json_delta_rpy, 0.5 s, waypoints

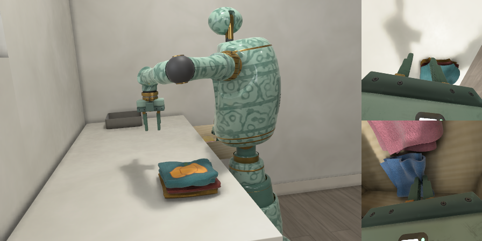R 185 -343 690, 21 15 -97, -88 -39 -25, 7. L 368 316 980, 0 0 -100, -97 -23 0, 41. Base. Camera -66 1510 1282, 25 -94 -22, -97 -24 -6

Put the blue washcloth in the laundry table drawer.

{"right": {"position": {"x": -7.8, "y": -2.2, "z": -11.3}, "rotation": {"roll": -1.7, "pitch": 1.0, "yaw": 0.1}, "grip": 0.04}, "left": {"position": {"x": 0.1, "y": 0.1, "z": -0.1}}, "base": {"forward": -0.1, "left": 0.0, "turn_left": 0.0}}
